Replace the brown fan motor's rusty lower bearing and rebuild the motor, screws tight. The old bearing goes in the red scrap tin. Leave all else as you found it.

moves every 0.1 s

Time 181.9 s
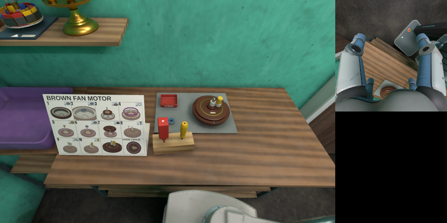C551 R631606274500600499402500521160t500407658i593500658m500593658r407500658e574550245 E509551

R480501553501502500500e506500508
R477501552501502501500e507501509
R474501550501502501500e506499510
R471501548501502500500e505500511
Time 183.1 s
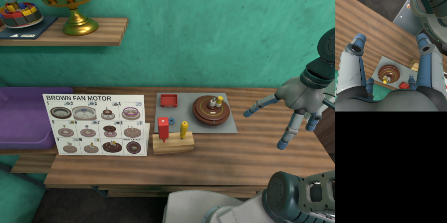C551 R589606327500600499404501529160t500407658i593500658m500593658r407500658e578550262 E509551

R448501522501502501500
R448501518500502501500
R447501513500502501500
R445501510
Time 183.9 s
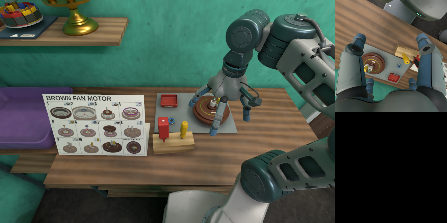C551 R539606337500600500407500536160t500407658i593500658m500593658r407500658e574550277 E509551

R445503491500501500500e484502512
R445503488500502500500e483502513
R446502485500502501500e481501514
R448502484500502501500e478501513
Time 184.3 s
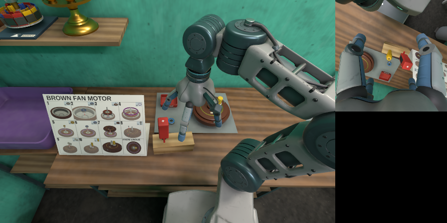C551 R516607332500600500408500538160t500407658i593500658m500593658r407500658e566551282 E509551

R450503484e480501513
R454506485500501500500
R465509487500501500500
R476512491
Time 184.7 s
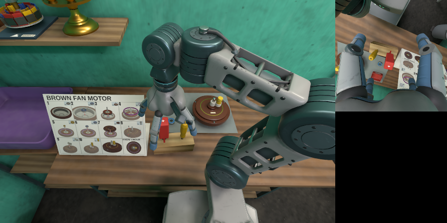C551 R497609326501600500409501540160t500407658i593500658m500593658r407500658e558551288 E509551

R486514495
R493513498
R498508499500500501500
hold
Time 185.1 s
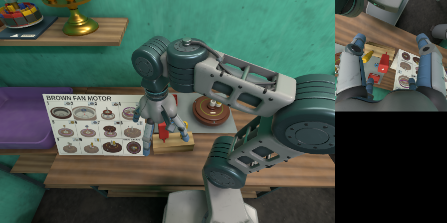C551 R493614324500600500409500540160t500407658i593500658m500593658r407500658e556551289 E509551

hold
hold
hold
R498502494
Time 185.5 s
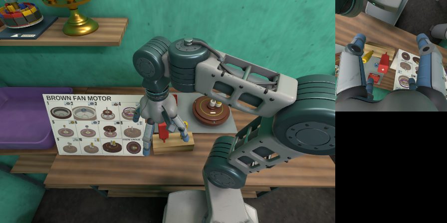C551 R493614324500600500409500541160t500407658i593500658m500593658r407500658e556551289 E509551

R496504486
R492508474500499500500
R489514465
R489528467500499500500
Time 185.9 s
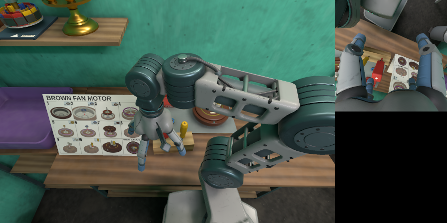C551 R490618314500600500408500540160t500407658i593500658m500593658r407500658e558552289 E509551

R492541475
R496550487
R499553496
R500553500
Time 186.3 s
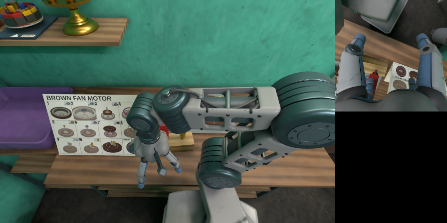C551 R488641307501600500408500539160t500407658i593500658m500593658r407500658e554551291 E509551

R501549501e479493511
R501540501e480494512
R501529504e483497509
R499516508
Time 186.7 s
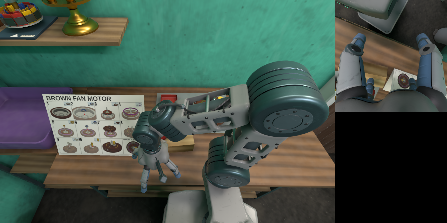C551 R488656308501600500408500539160t500407658i593500658m500593658r407500658e546549295 E509551

R499506512
R500501512
R499500511
hold
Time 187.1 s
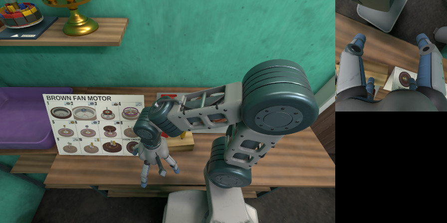C551 R487657313500600500408500539160t500407658i593500658m500593658r408500658e543549296 E509551

Rr497500499
hold
R501500500
hold
hold
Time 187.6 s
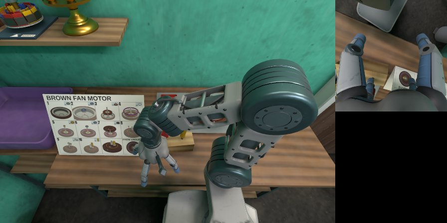C551 R487657313500600500408500539160t500407658i593500658m500593658r407500658e543549296 E509551

R500499494t500506500i494500500m500494500r505500500
R501495490t500512500i488500500m500488500r511500500
R501481491t500512500r511500500
R500466496t500511499i489500499m500489499r510500499
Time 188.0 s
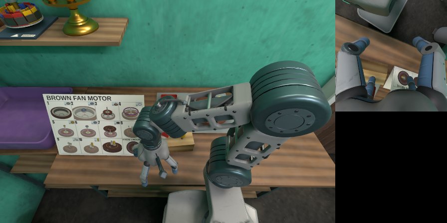C551 R487651310500600500408500539145t500419658i582500658m500582658r417500658e547549295 E509551

R500455499t500511499i489500499m500489499r510500499e523500498
R500450500t500511500i489500500m500489500r511500500
R502448502t500513500i488500500m500488500r511500500
R501450506500501500500t500513500i487500500m500487500r512500500
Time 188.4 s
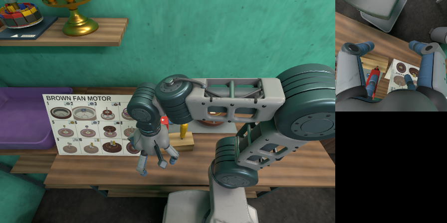C551 R488630311499600500408499539118t500433657i570500658m500570658r429500658e556549294 E509551

R502459513500511499500t500512500i488500500m500488500r511500500
R505469520500523499500t500512500i488500500m500488500r511500500
R507478527500530499500t500512500i488500500m500488500r512500500
R508484531500532500500t500512500i488500500m500488500r512500500
